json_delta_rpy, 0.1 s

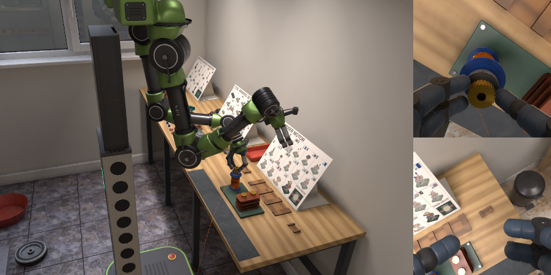R 503 -335 453, 47 -15 -87, -41 -91 -7, 38, tips 0 -28 129, 12 27 131, -12 27 131. L 452 -17 147, -2 1 -100, 48 -88 -2, 24, tips 0 21 145, 12 -20 147, -12 -21 146. Base. Camera -197 -1322 1074, 31 83 -47, 94 -34 3

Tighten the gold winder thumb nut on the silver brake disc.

{"left": {"position": {"x": 0.3, "y": -0.2, "z": 0.0}, "rotation": {"roll": 0.0, "pitch": 0.0, "yaw": 0.9}, "grip": 0.14, "thumb": {"thumb_x": 0.0, "thumb_y": -5.9, "thumb_z": -2.2}, "index": {"index_x": 0.0, "index_y": 3.1, "index_z": -1.0}, "middle": {"middle_x": 0.0, "middle_y": 2.9, "middle_z": -1.0}}}
